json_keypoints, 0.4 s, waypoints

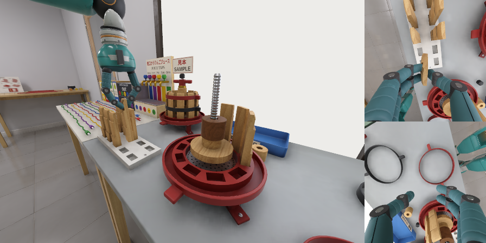R 386 -143 214, 0 0 -100, -82 57 0, 44, tips 0 -31 145, 12 30 146, -12 30 147. L 433 359 181, 0 0 -100, 89 -45 0, 4, tips 0 10 145, 12 -12 146, -12 -12 146. Base. Head 27 20. Camera 191 42 252, 84 43 -34, 45 -89 0
{"right": {"points": [386.2, -142.9, 334.2, 412.9, -161.5, 214.3, 359.9, -125.1, 214.1], "thumb": [0.0, -31.0, 145.3], "index": [11.5, 30.2, 146.3], "middle": [-11.5, 30.5, 146.8]}, "left": {"points": [433.9, 359.4, 301.2, 444.3, 353.8, 181.2, 422.5, 364.9, 181.2], "thumb": [0.0, 9.9, 144.7], "index": [11.5, -11.7, 146.1], "middle": [-11.5, -11.6, 146.2]}, "base": [0.0, 0.0, 0.000], "head": [0.470, 0.346]}

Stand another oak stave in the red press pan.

{"right": {"points": [386.5, -143.2, 334.0, 413.5, -162.0, 214.0, 359.9, -125.2, 213.9], "thumb": [0.0, -31.6, 145.1], "index": [11.5, 31.1, 146.4], "middle": [-11.5, 30.7, 147.0]}, "left": {"points": [471.3, 271.4, 326.9, 473.6, 263.7, 206.8, 467.9, 282.8, 207.1], "thumb": [0.0, -20.0, 125.0], "index": [11.5, 12.5, 132.9], "middle": [-11.5, 12.6, 133.0]}, "base": [-0.2, -0.2, 0.000]}
